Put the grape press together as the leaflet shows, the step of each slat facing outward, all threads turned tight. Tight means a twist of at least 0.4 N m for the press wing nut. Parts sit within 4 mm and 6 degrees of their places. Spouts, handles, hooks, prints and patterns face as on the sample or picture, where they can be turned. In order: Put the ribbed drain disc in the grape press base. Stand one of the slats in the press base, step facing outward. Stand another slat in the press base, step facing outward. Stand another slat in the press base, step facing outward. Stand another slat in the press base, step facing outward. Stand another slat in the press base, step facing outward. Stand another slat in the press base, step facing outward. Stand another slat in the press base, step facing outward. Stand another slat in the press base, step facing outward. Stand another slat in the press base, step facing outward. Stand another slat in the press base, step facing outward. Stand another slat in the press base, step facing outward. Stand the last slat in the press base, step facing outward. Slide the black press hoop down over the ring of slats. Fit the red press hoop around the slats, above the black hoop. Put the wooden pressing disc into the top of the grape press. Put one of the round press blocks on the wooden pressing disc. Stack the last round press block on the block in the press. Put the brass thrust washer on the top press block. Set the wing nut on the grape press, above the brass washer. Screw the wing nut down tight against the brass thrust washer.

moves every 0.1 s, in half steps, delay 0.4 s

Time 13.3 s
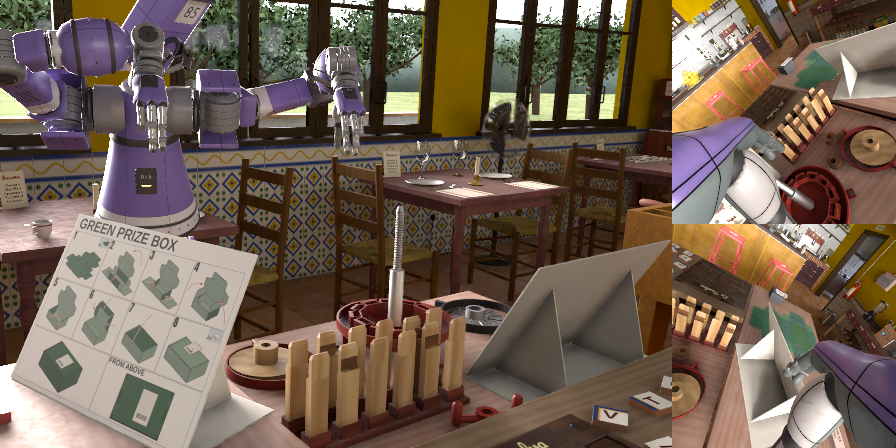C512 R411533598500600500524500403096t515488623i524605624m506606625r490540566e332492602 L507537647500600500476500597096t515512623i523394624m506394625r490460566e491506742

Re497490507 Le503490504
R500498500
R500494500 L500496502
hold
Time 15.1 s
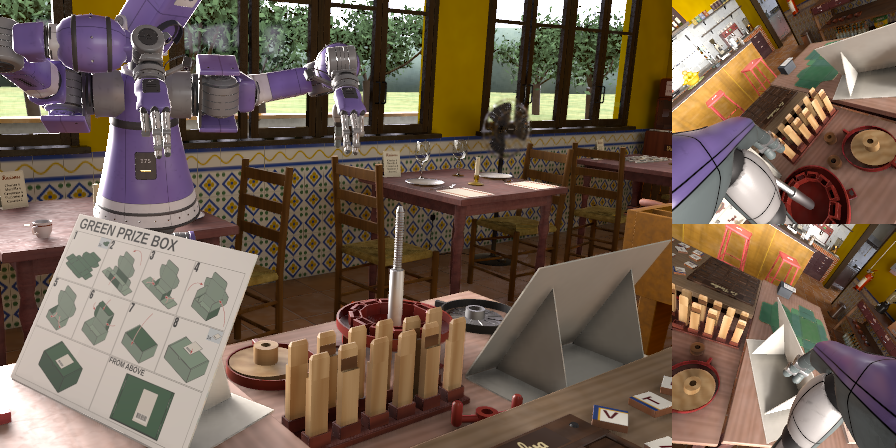C512 R413536602503600509525508403096t515488623i524605624m506606625r490540566e330487606 L507537647500600500476500597096t515512623i523394624m506394625r490460566e492499743

R527518573556514482500e494500499
R529508575562522479500e492500501
R532496570566528478500e492500501
R539486561570536478500e492498501
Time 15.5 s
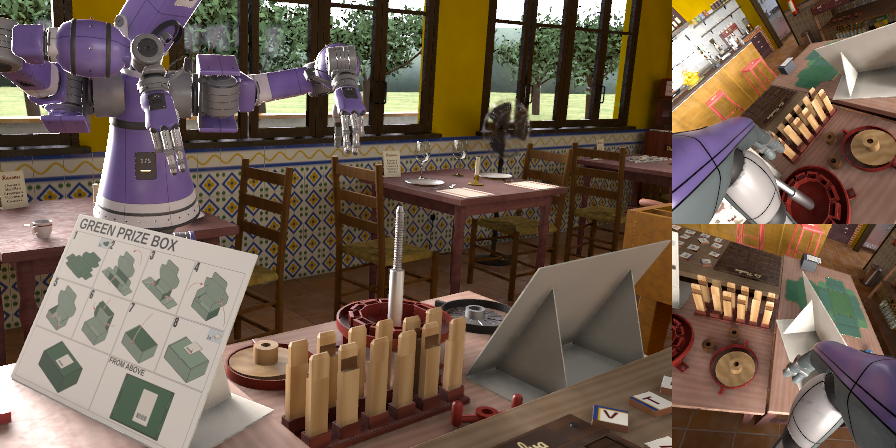C512 R417542615513592536525532408096t515488623i524605624m506606625r490540566e330487606 L507537647500600500476500597096t515512623i523394624m506394625r490460566e492499743

R545478548576544479500e492502499
R550462527580554480500e494500501
R557452504588568483500e492502499
R561442477597582488500e492502499
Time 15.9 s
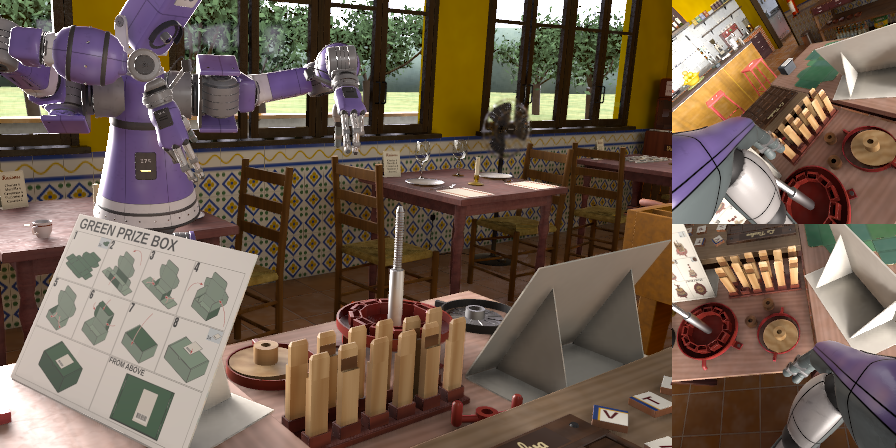C512 R425543632534565568520566427096t515488623i524605624m506606625r490540566e329487606 L507537647500600500476500597096t515512623i523394624m506394625r490460566e492500743

R562440457607590497500
R555444446609588502500
R546452441612582506500
R536460442614574508500
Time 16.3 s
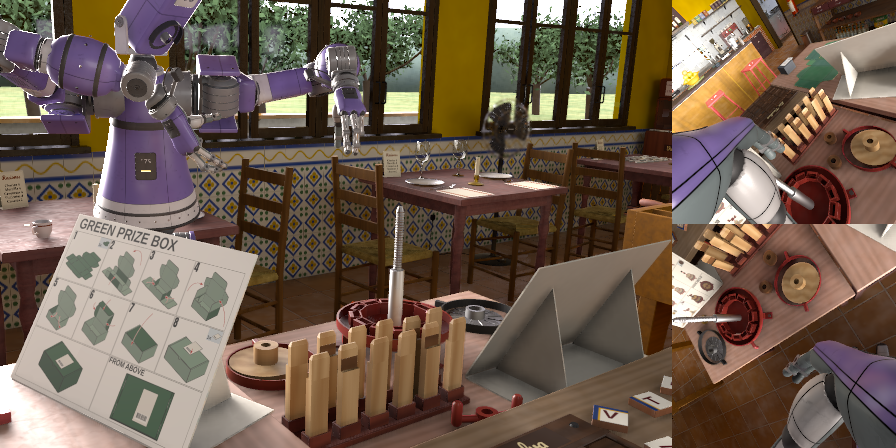C512 R437534639570513570511595471096t515488623i524605624m506606625r490540566e328487606 L507537647500600500476500597096t515512623i523394624m506394625r490460566e492500743

R528470445616570507500
R521482447616566505500
R513490450613562502500e508502499
R508492454613562500500
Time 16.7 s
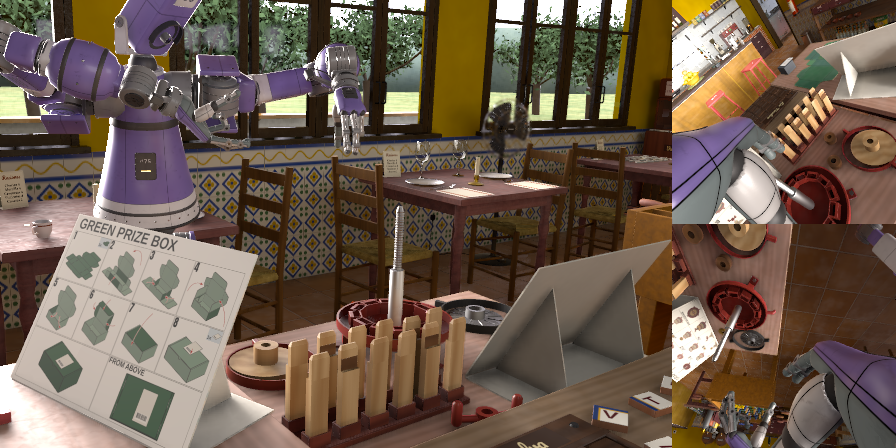C512 R450521625598480507515589543096t515488623i524605624m506606625r490540566e329487606 L507537647500600500476500597096t515512623i523394624m506394625r490460566e492500743

R505484465613562496500
R503476477610562490500e513488504
R499466490609564486500e515480508
R492462501601562485500e512474510
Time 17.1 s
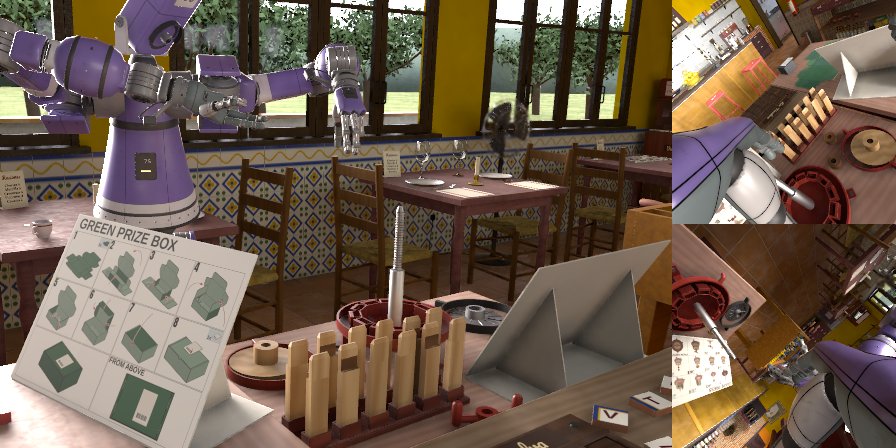C512 R454517611586505449547531583096t515488623i524605624m506606625r490540566e331487606 L507537647500600500476500597096t515512623i523394624m506394625r490460566e492500743

R480470503593564487500e508474511
R465490495586566492500e503478510
R451516483576568497500e499486506
R437536471567570504500e492492503
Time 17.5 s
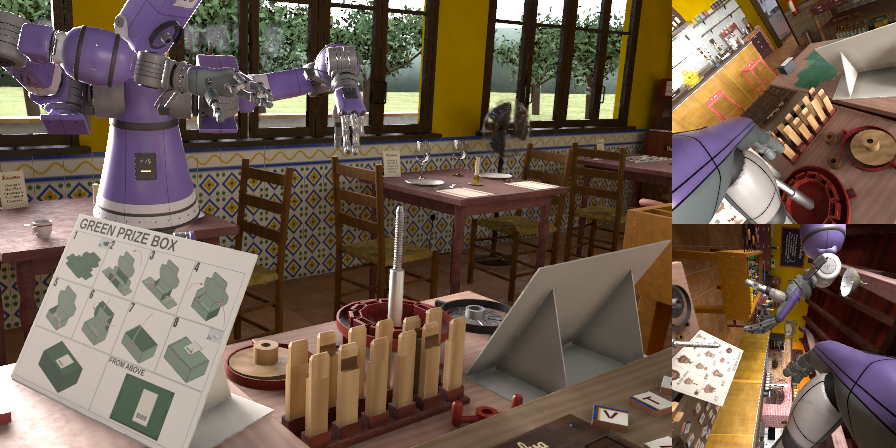C512 R454514605559551438580465548096t515488623i524605624m506606625r490540566e334483607 L507537647500600500476500597096t515512623i523394624m506394625r490460566e492500743

R428546466558568508500e488492504
R422552467550566511500
R421550473540562514500
R426542480533556515500
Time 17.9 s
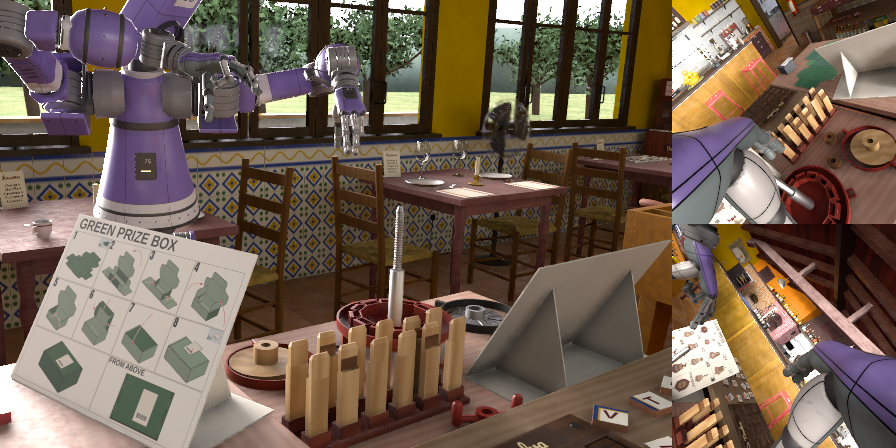C512 R446513604537583459583450475096t515488623i524605624m506606625r490540566e335479609 L507537647500600500476500597096t515512623i523394624m506394625r490460566e492500743

R432536488528550514500
R440530492522540511500
R451524497518532512500
R462518500514526510500
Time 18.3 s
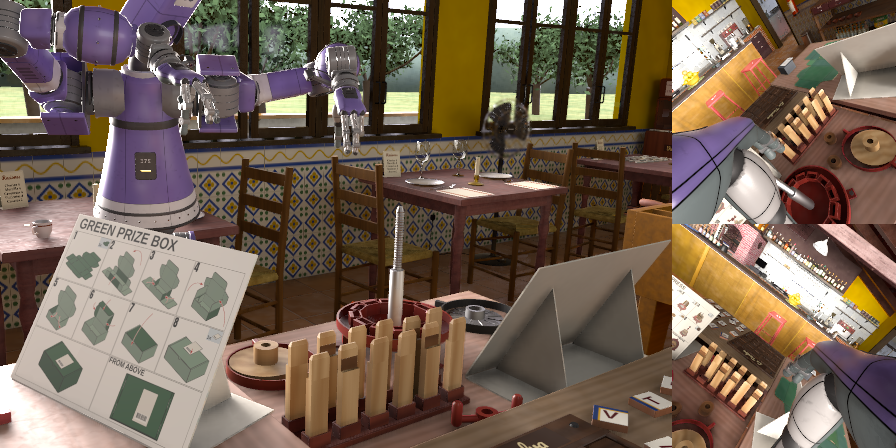C512 R429524599516597481560475424096t515488623i524605624m506606625r490540566e332479609 L507537647500600500476500597096t515512623i523394624m506394625r490460566e492500743

R474512500509520507500
R484506500505510505500
hold
hold
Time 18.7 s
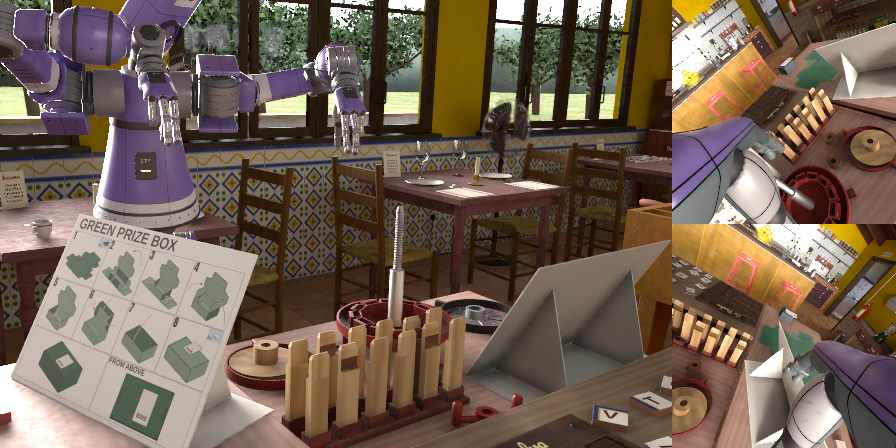C512 R415531598504600496533495406096t515488623i524605624m506606625r490540566e330479609 L507537647500600500476500597096t515512623i523394624m506394625r490460566e492500743

hold
R489504494502496498500t500504501i500493501m500496500 L491512493500504502500t500496501i500507501m500504500
R476510485503490493500t500510501i500487501m500490500 L478526487501508504500t500490501i500513501m500510500
R454520474505480489500t500511501i500486500m500488500 L460546477501514508500t500489501i501514500m500512500
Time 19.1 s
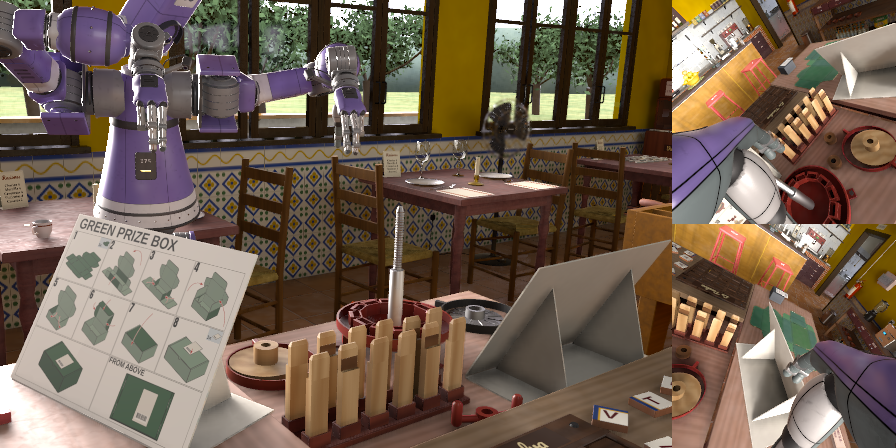C512 R411532598500600501524501403096t515488623i524605624m506606625r490540566e330479609 L507537647500600500476500597096t515512623i523394624m506394625r490460566e492499743

R434528463508472485500t500513500i500489500m500488500 L447562467500520512500t500487500i501505500m500512500
R423532457512466484500t500512500i500488500m500488500e369560517 L438572462500522514500t500495500i500504500m500505500
R418534453512464482500t500512500i500487500m500488500e371564531 L436576461500524514500t500495500m500505500
R419534455510464482500t500513500i500488500m500488500e385562541 L438574462500524514500t500490500i499507500m500504500r500500499
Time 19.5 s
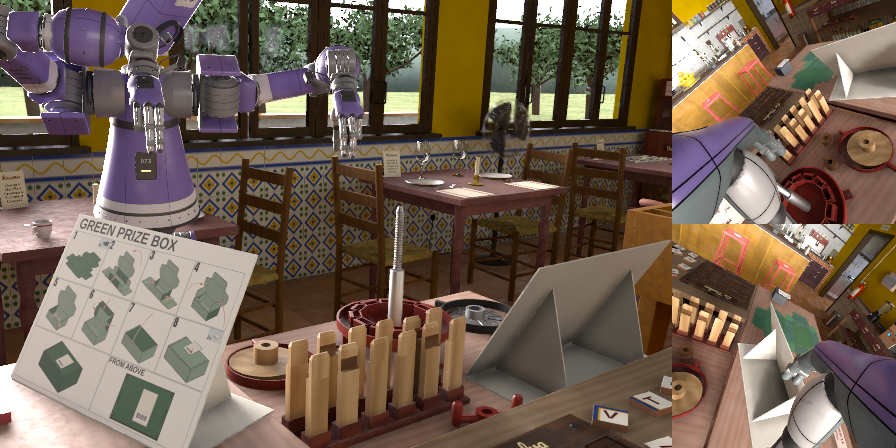C512 R408533597502600502527501404092t515493624i524597626m506601625r490540566e325481608 L505540646499600500479499598092t515507624i523403626m506399625r490460566e493500743

R419534455512464482500t500511500i500489500m500488500 L436576463500524516500t500498500i500501500m500502500
R423532457512466482500t500510500i500495500m500488500 L438576462500524514500
R429532460510468484500t500508500i500496500m500495500 L438578461500524514500
R447524469504476487500t500503500m500496500 L438576461500524514500
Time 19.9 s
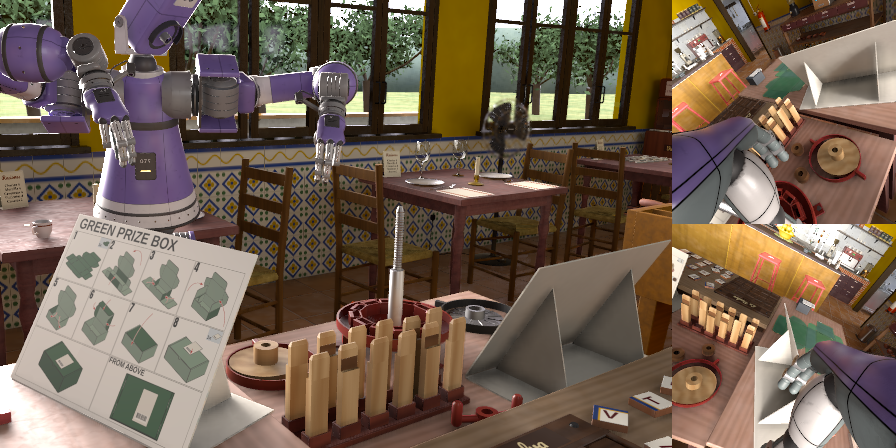C512 R393540589512599511550503413060t515508624i524581625m506585625r490540566e299494611 L492554638489599502495498600072t515497624i524411625m506409625r490460566e497503736

R469514480503484492500t500503500i500498500 L438574462500524514500
R484506490t500507498i500495499m500494498r500500499 L438576462500524514500
Rt500501500i500499500m500499500r500500501 L442572464500522512500
Rt500499500i500501500r500500501 L458552474501516510500
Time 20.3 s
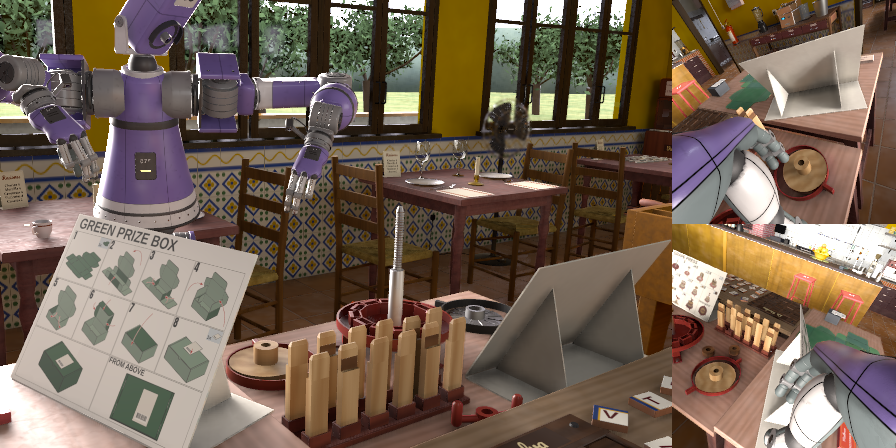C512 R377547580521595523570501429035t515521624i524571625m506572625r490540566e282506620 L478571630479598505514498599067t515494624i524412625m506412625r490460566e502509723

L471532484501510506500
L487514494
L496504499
L500500500
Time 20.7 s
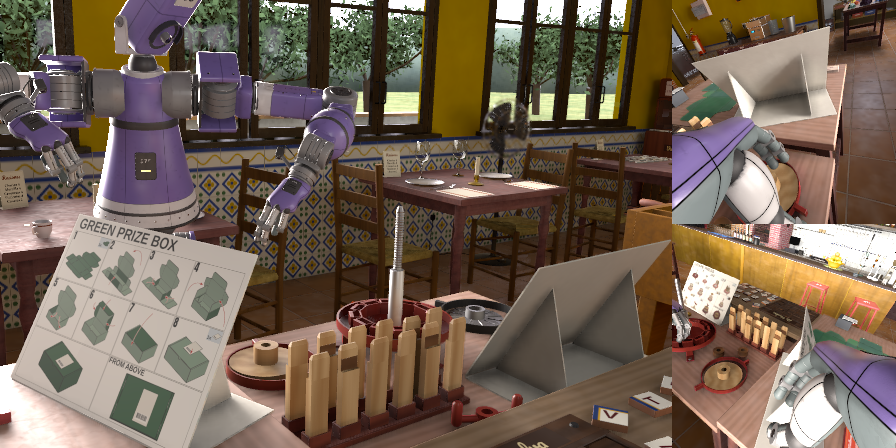C512 R372549577523594525575499434026t515527624i524567625m506567624r490540566e280508622 L464587622470595511531499595068t515494624i524412625m506411625r490460566e505519708

hold
hold
B502503504
B505507512
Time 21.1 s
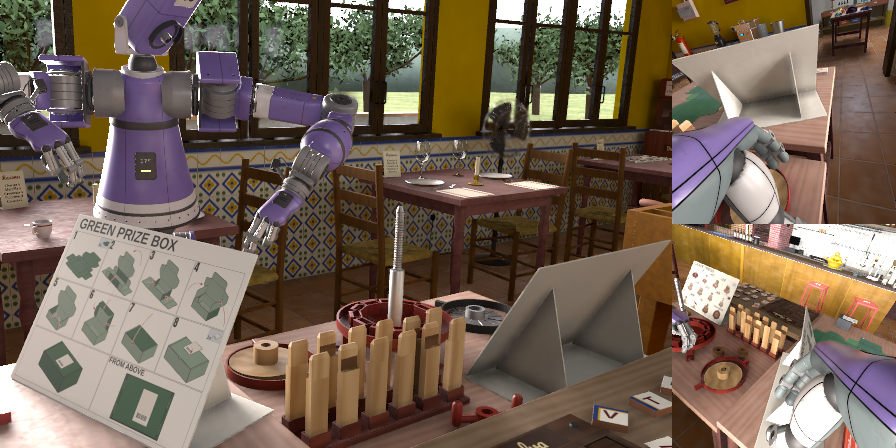C512 R372549578523594525575500434030t515524624i524569625m506569625r490540567e280508622 L460591620468594512536500593068t515494624i524412625m506411625r490460566e504523703

B509512521
B513517529
B515522536
B518526543
R502500502 B521530550
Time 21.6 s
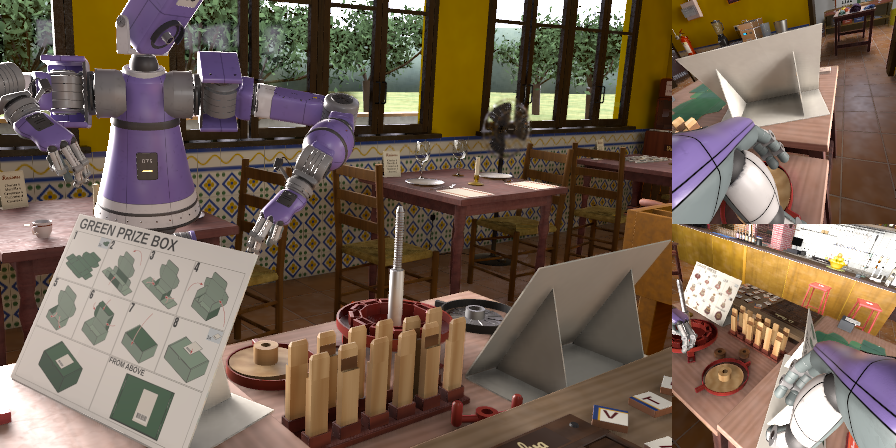C512 R377549577523594526577499436030t515524624i524569625m506569625r490540567e283508620 L464591621468594511533500594068t515494624i524412625m506411625r490460566e506523705

B523533555
B524535558
B524537560
B525538562
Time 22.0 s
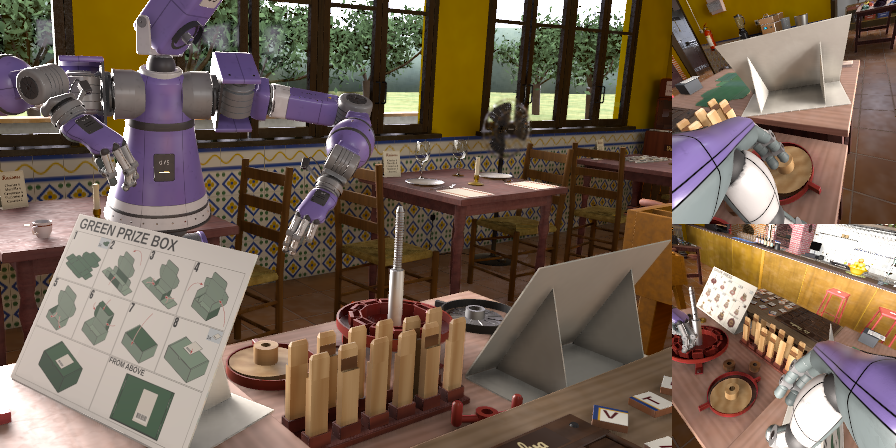C512 R403549573519594528584499445030t515524624i524569625m506569625r490540567e302508606 L484591627467594508522500598068t515494624i524412625m506411625r490460566e515523714

B525539563
B525538563
B525537561
B524535558
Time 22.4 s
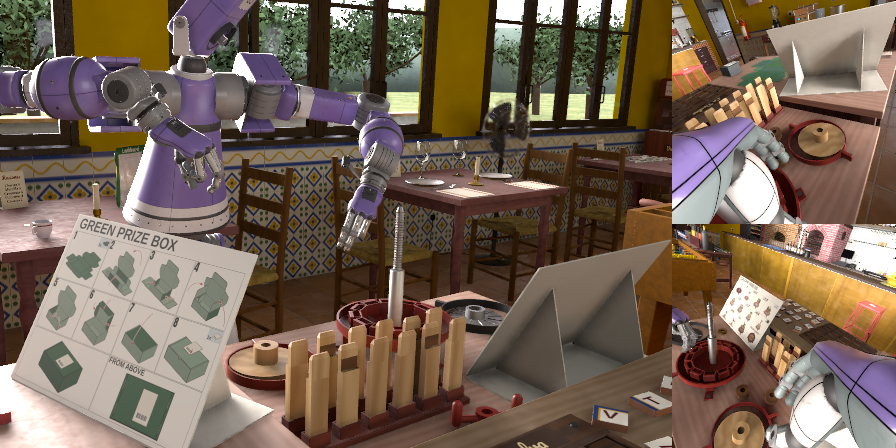C512 R443549574514594531592500461030t515524624i524569625m506569625r490540567e337508589 L513591641466594502504500600068t515494624i524412625m506411625r490460566e527523732

B522533554
B520529548
B518525542
B515521536
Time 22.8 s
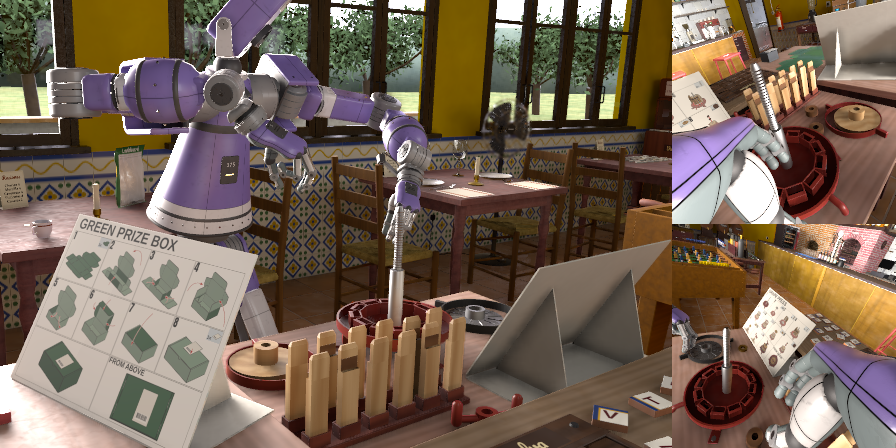C512 R484549582507594533598500479030t515524624i524569625m506569625r490540567e378508577 L540591662466594495485500599068t515494624i524412625m506411625r490460566e537523754

B511516527
B508512520
B505507511
hold
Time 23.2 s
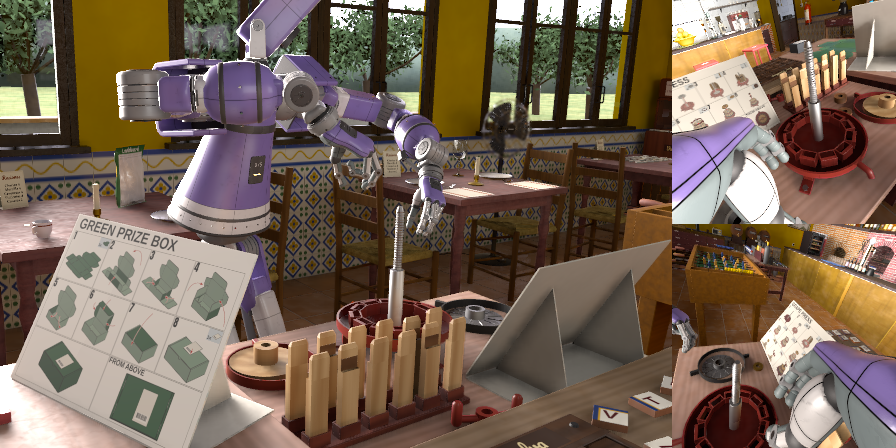C512 R514549593503594534600500493030t515524624i524569625m506569625r490540567e411508573 L558591680467594490472500596068t515494624i524412625m506411625r490460566e542523772

hold
hold
L500500500
hold
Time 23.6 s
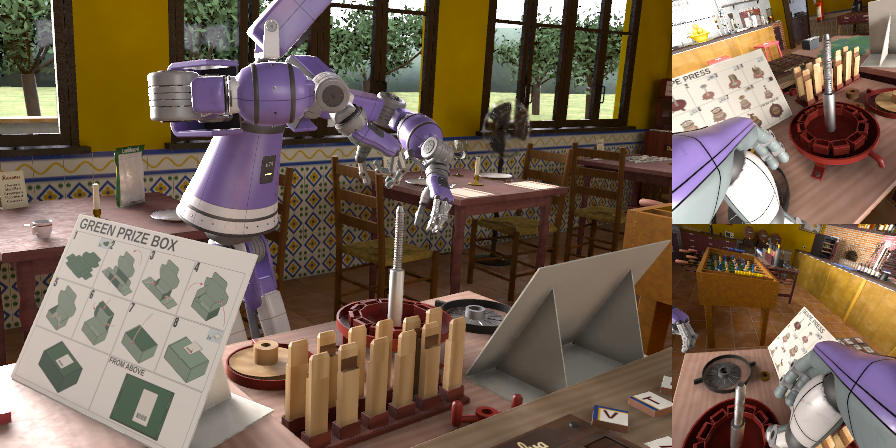C512 R524549599501594534600500498030t515524624i524569625m506569625r490540567e425508573 L564591688468594489467500594068t515494624i524412625m506411625r490460566e543523780

hold
hold
hold
R494506489496504503500 L509512495498496502500
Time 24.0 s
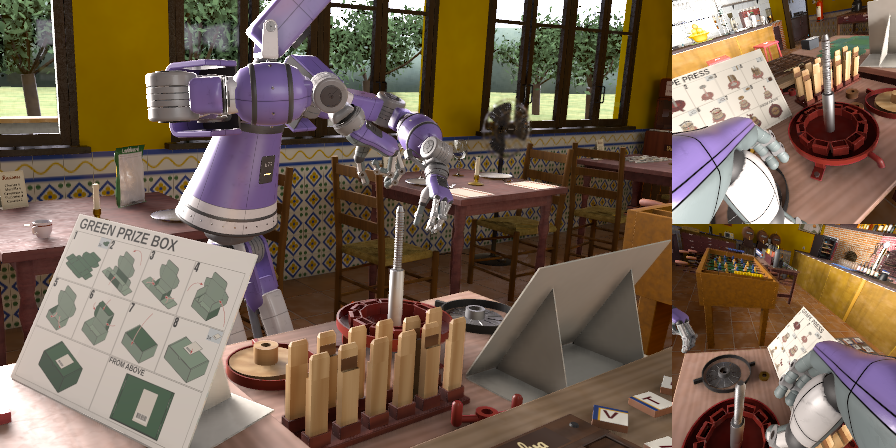C512 R523549598501594534600500498030t515524624i524569625m506569625r490540567e425508573 L563591687468594489467500594068t515494624i524412625m506411625r490460566e543523780

R490516475491510505500 L523526489497490505500
R482528456483518509500 L541546478493480509500
R473540439476524514500 L556564470492474513500
R469548428470528516500 L564574465490470514500
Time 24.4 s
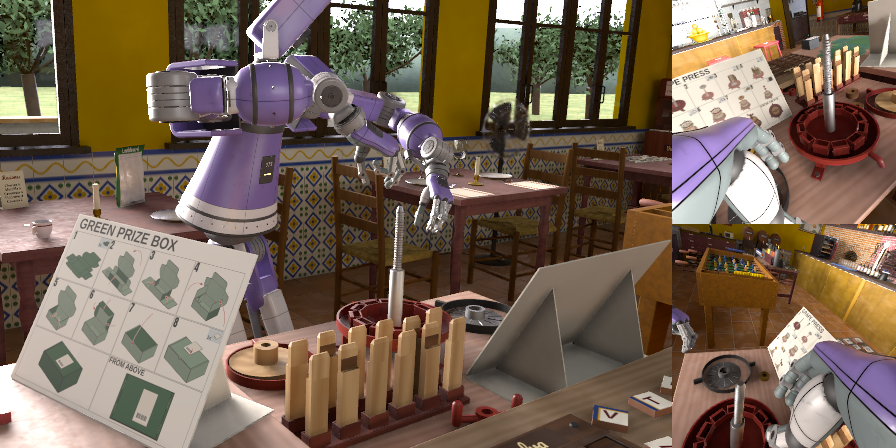C512 R523549598501594534600500497030t515524624i524569625m506569625r490540567e425508573 L563592687468594489467500594068t515494624i524412625m506411625r490460566e543523780

R471546425470530514500 L568576464490468514500
R468548422468532515500 L568580466490468514500
R467550424468530517500e500500500 L568578464488468514500
R469552424468530517500e506500499 L568576464488468514500
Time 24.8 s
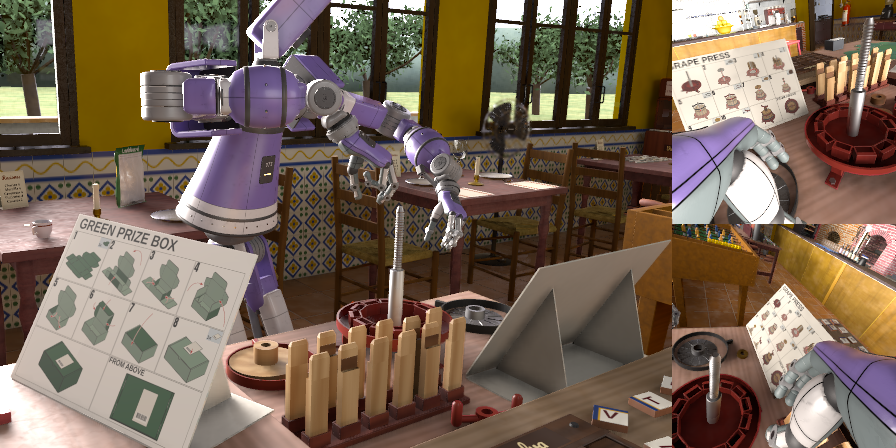C512 R519556587497598520598506483030t515524624i524569625m506569625r490540567e422508573 L573603681463590479453501588068t515494624i524412625m506411625r490460566e546529774

R471550423470530516500 L560570467492470511500
R469552424468530517500 L545556475493476509500
R469550424468530517500 L528534484495486505500
R469550424468530517500 L515516494498492500500
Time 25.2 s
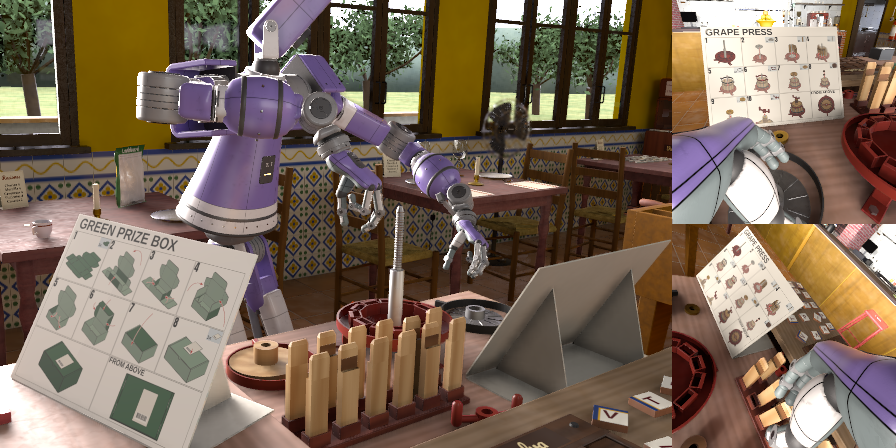C512 R511567570487599499590511458030t515524624i524569625m506569625r490540567e420509573 L587619673459583462433501575068t515494624i524412625m506411625r490460566e549544761

R471552423470530516500 L506506497
R473552423470530516500e540518500
R474548431472528514500e543518502
R480536448477520511500
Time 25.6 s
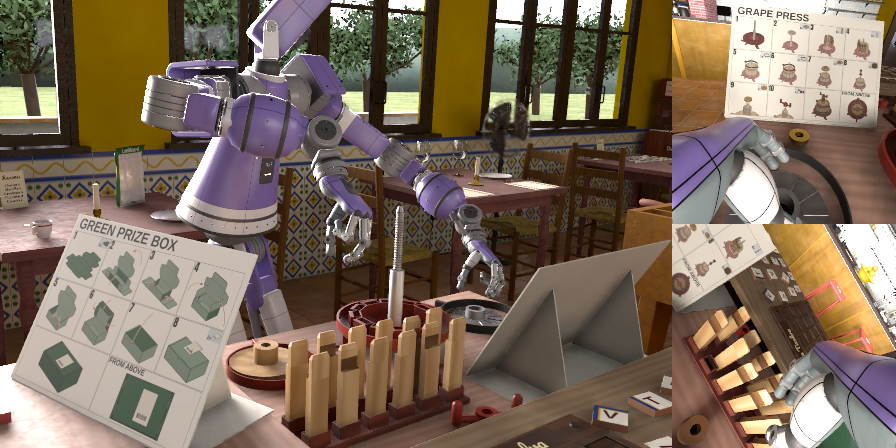C512 R504578552473594481577509437030t515524624i524569625m506569625r490540567e423511573 L596629667460578453423500564068t515494624i524412625m506411625r490460566e547555747

R487522467487512508500
R494512485494506503500
R497504496
hold
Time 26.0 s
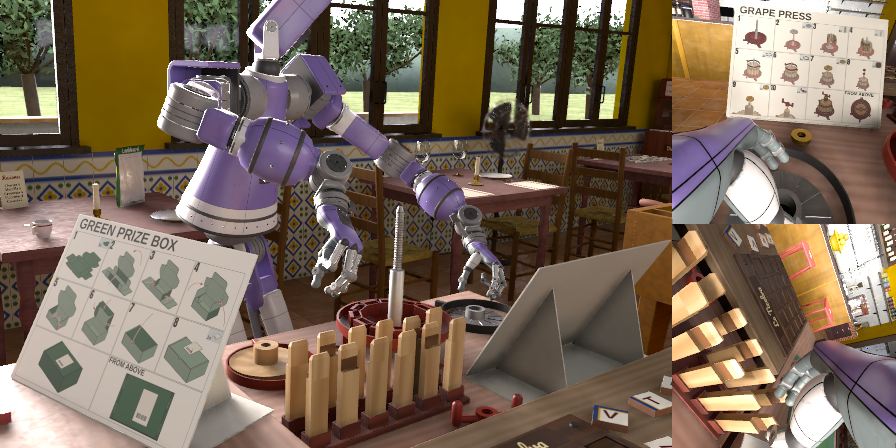C512 R497588536458585470561502421030t515524624i524569625m506569625r490540567e431516573 L596629667461579452423500564068t515494624i524412625m506411625r490460566e547556747

hold
L500516500
L500532500
L502542498
L502544500
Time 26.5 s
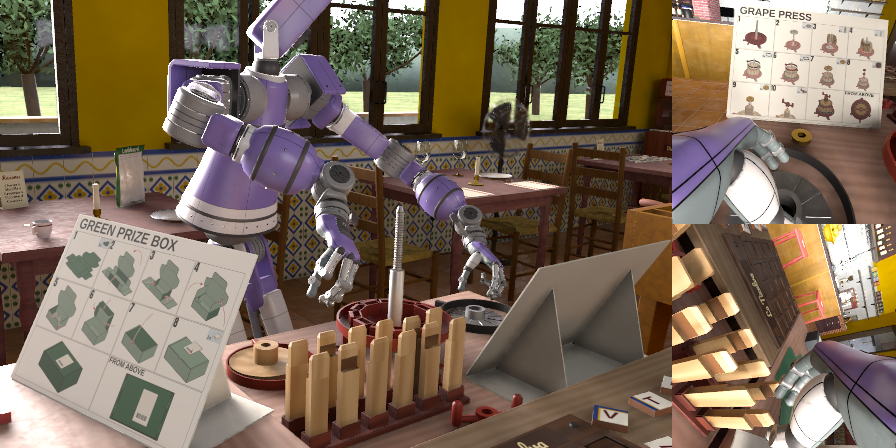C512 R496590533455583468558500418030t515524624i524569625m506569625r490540567e434518573 L596629667461579452423500564068t515494624i524412625m506411625r490460566e547556747

L500540500
L500534500
L500518500
hold
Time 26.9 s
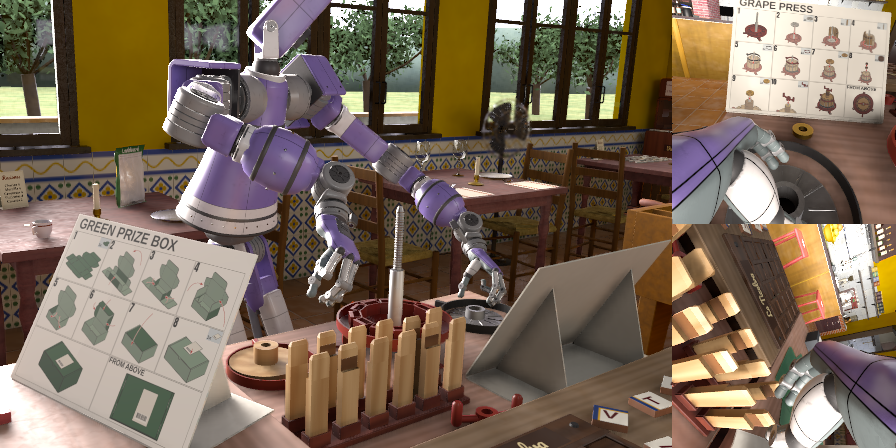C512 R496590533455583468558500418030t515524624i524569625m506569625r490540567e434518573 L596635667461579452423500564068t515494624i524412625m506411625r490460566e546560742

L500500500
hold
Lt500497500i500503500m501503500
Lt500492500i500508500m501508500
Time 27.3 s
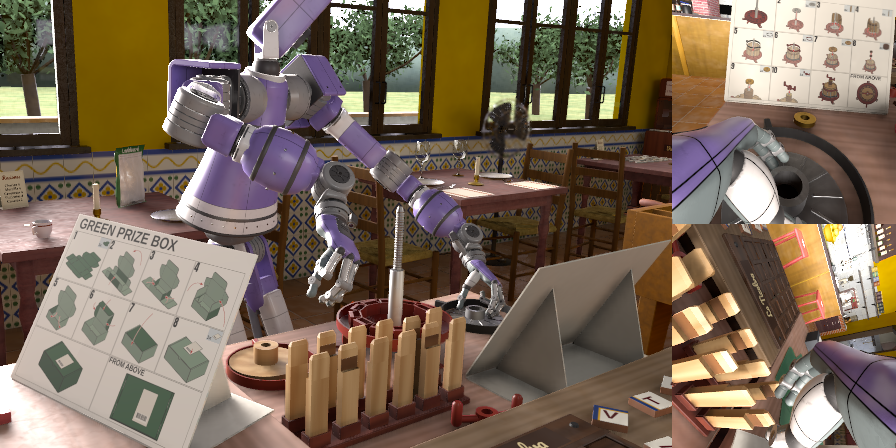C512 R496590533455583468558500418030t515524624i524569625m506569625r490540567e434518573 L596642667461579452423500564068t515494624i524412625m506411625r490460566e544564734

Lt500488500i500512500m500512500
Lt500489500i500512500m500512500
Lt499500500i500501500m500501500
Lt500492499i500503500m500502499r500499499
Lt502475495i499510498m499510497r500500498
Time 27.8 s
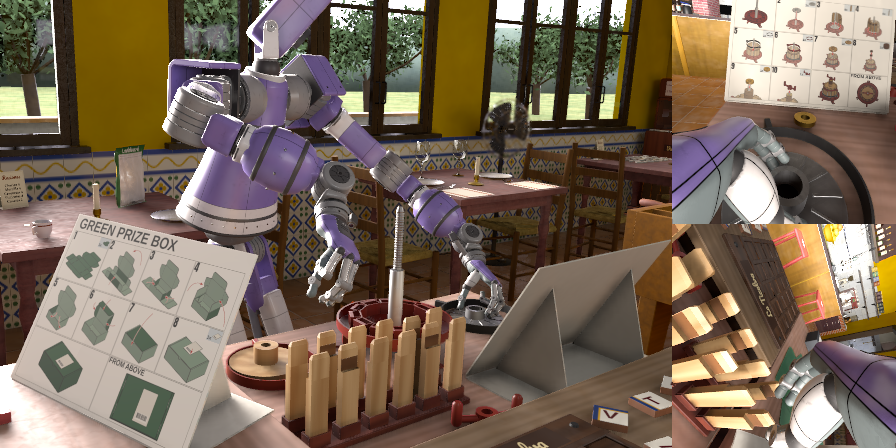C512 R496590533455583468558500418030t515524624i524569625m506569625r490540567e434518573 L596642667461579452423500564061t515491624i524415625m507415625r490460566e544564734

Lt504459486i498522495m499521493r500500497
Lt504460485i498522494m499521493r500500497
Lt504459485i498524494m500523493r500500497
L500498500r500500497
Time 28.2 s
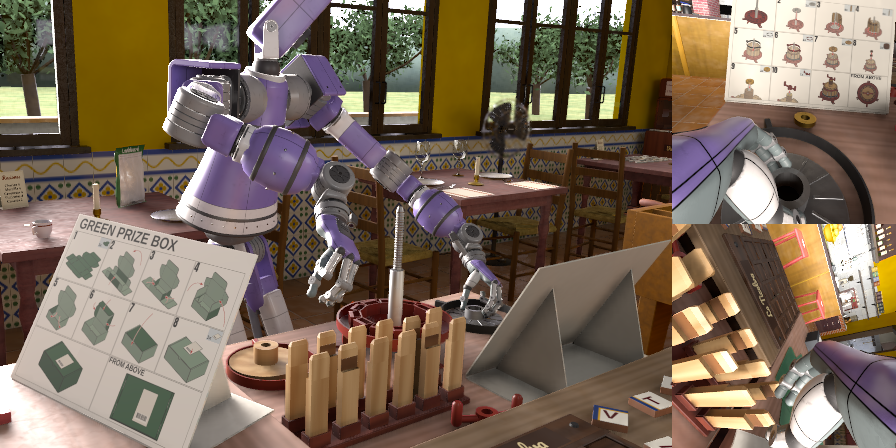C512 R496590533455583468558500418030t515524624i524569625m506569625r490540567e434518573 L596642667461579452423500564047t515484624i524423626m507422625r490460565e544564734

L500484500t504460485
L500466500t503464488i497519495m499518494r500499497e514478538
L502436498t503471492i497515497m499515496
L497412494500502500500t502476494i498512498m499512497r500499498
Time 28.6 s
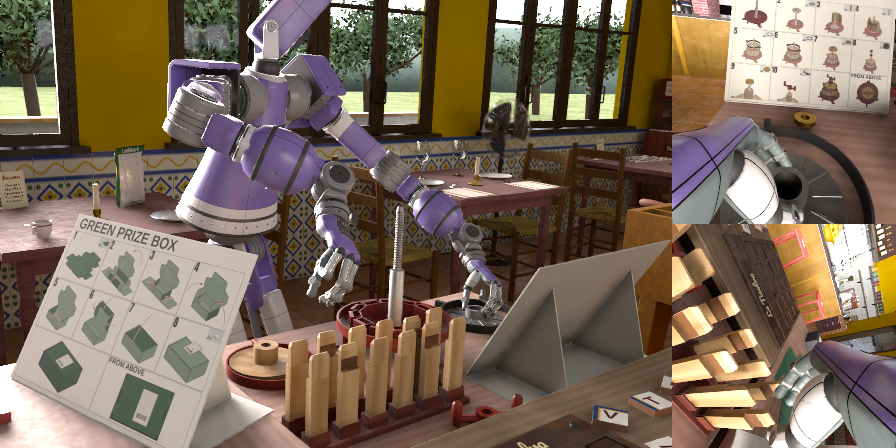C512 R496590533455583468558500418030t515524624i524569625m506569625r490540567e434518573 L596642667461579452423500564041t515480624i524425625m506424625r490460562e544564734

L485404480500506502500t502480495i499510498m500510497r500499498
L473408466503510504500t502483496i499510498m500509497
L467410454503514504500r500499499
L467412452503514504500t503474494i499513498m500513497e529438502
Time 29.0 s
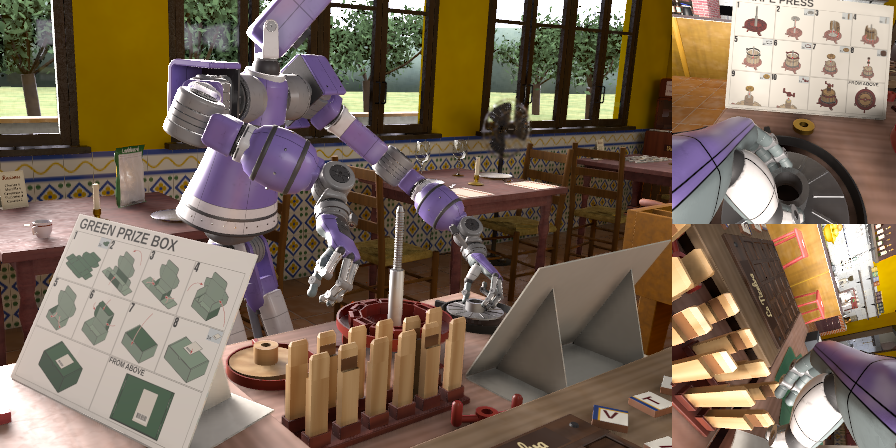C512 R496589533455583468558500418030t515524624i524569625m506569625r490540567e434517573 L596635667461579453423500563042t515481624i524425625m506425625r490459558e546559742

L465410451505514503500t504463489i498518496m500517495r500499500e529438494
L465410451505514503500t504459486i498520495m499520494e525448490
L465414453505514503500t504461487e520456485
L467410450503514504500t504463488i498519495m499519494e519458479
